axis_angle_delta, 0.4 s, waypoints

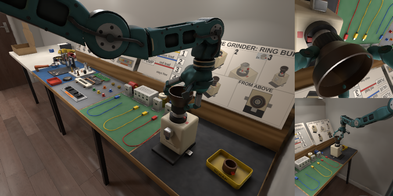R 617 -120 1055, 11 58 -81, 16 79 59, 80, tips 0 -49 152, 41 24 152, -42 24 152. Base. Camera 167 -449 1355, 57 65 -49, 75 -67 -1

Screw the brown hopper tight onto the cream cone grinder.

position: 0.0 0.0 -0.4; rotation: -0.99 0.08 -0.12 0.9; gripper: 6.6; thumb: 0.0 1.9 -0.3; index: -3.0 -1.6 -0.9; middle: 3.0 -1.6 -0.9
base: 0.0 0.0 0.0
